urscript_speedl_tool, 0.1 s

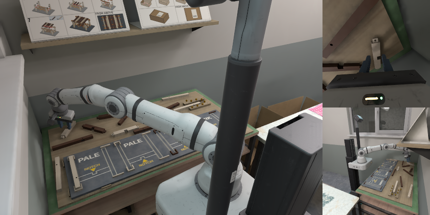R -519 687 967, -16 94 31, -98 -19 8, 33. Base. Camera 751, -1 51 86, 100 1 0

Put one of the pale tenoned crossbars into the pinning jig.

speedl(in_tool([-0.013, 0.003, 0.020, -0.03, -0.02, 0.06]), a=5)
rq_move(179)
set_base([0.000, 0.000, 0.00])
